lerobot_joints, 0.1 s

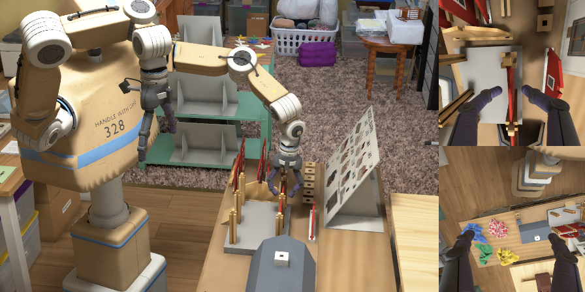R joints 158 18 -126 93 -84 61 57, 336 -234 535, 0 0 -100, 0 100 0, 126, tips 0 -74 146, 0 74 147. L joints 90 18 -127 55 -60 24 -33, 474 296 126, -7 -2 -100, 96 25 -7, 33, tips 0 25 146, 0 -25 146. Torso joints 620. Base. Camera 983 -1337 1181, -36 81 -46, 92 40 -1
{"right_j1.pos": 157.7, "right_j2.pos": 18.1, "right_j3.pos": -125.9, "right_j4.pos": 93.4, "right_j5.pos": -84.5, "right_j6.pos": 61.2, "right_j7.pos": 56.8, "right_grip.pos": 100, "right_thumb_x.pos": 0.0, "right_thumb_y.pos": -74.4, "right_thumb_z.pos": 146.1, "right_index_x.pos": 0.0, "right_index_y.pos": 73.6, "right_index_z.pos": 146.7, "left_j1.pos": 90.4, "left_j2.pos": 18.2, "left_j3.pos": -127.2, "left_j4.pos": 55.2, "left_j5.pos": -60.1, "left_j6.pos": 23.7, "left_j7.pos": -33.2, "left_grip.pos": 26, "left_thumb_x.pos": 0.0, "left_thumb_y.pos": 25.1, "left_thumb_z.pos": 145.6, "left_index_x.pos": 0.0, "left_index_y.pos": -24.8, "left_index_z.pos": 146.2, "t1.pos": 620.2, "forward.pos": 0.0, "left.pos": 0.0, "turn_left.pos": 0.0}

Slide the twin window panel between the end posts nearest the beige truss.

{"right_j1.pos": 157.8, "right_j2.pos": 18.1, "right_j3.pos": -125.9, "right_j4.pos": 93.4, "right_j5.pos": -84.5, "right_j6.pos": 61.2, "right_j7.pos": 56.9, "right_grip.pos": 100, "right_thumb_x.pos": 0.0, "right_thumb_y.pos": -74.4, "right_thumb_z.pos": 146.1, "right_index_x.pos": 0.0, "right_index_y.pos": 73.6, "right_index_z.pos": 146.8, "left_j1.pos": 92.2, "left_j2.pos": 18.9, "left_j3.pos": -126.6, "left_j4.pos": 56.9, "left_j5.pos": -61.5, "left_j6.pos": 23.8, "left_j7.pos": -33.0, "left_grip.pos": 27, "left_thumb_x.pos": 0.0, "left_thumb_y.pos": 25.2, "left_thumb_z.pos": 145.5, "left_index_x.pos": 0.0, "left_index_y.pos": -24.9, "left_index_z.pos": 146.1, "t1.pos": 620.2, "forward.pos": 0.0, "left.pos": 0.0, "turn_left.pos": 0.0}
